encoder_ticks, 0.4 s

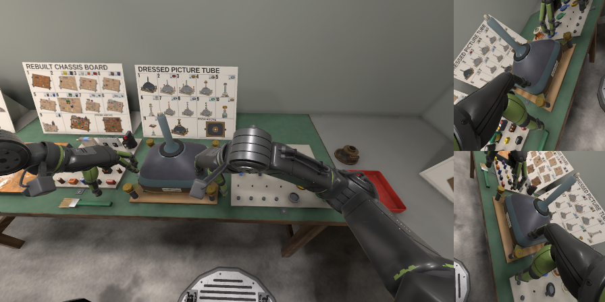R joints 59 14 -60 125 45 -97 41, 360 56 121, 1 -1 -100, 69 73 1, 91, tips 15 -5 124, 23 98 127, 6 103 125, -10 40 66, -22 39 60. L joints 99 96 -98 130 92 -54 -6, 358 321 120, 2 1 -100, -79 62 -1, 91, tips 15 6 124, 23 -97 127, 6 -102 125, -10 -40 66, -21 -39 60. Torso joints 304. Base. Head 2 47. Camera 100 5 524, 68 2 -73, 3 -100 0
2715,2207,1365,3472,2559,940,2511,91,15,-5,124,23,98,127,6,103,125,-10,40,66,-22,39,60,3173,3146,934,3523,3099,1434,1978,91,15,6,124,23,-97,127,6,-102,125,-10,-40,66,-21,-39,60,304,0,0,2048,2068,2583

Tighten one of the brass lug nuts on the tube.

2715,2234,1386,3445,2650,1019,2362,53,15,18,124,23,83,126,6,82,125,-10,41,66,-21,39,59,3159,3140,940,3566,2963,1435,2204,55,15,-17,125,24,-84,126,6,-82,125,-10,-40,66,-21,-39,59,304,0,0,2048,2068,2583
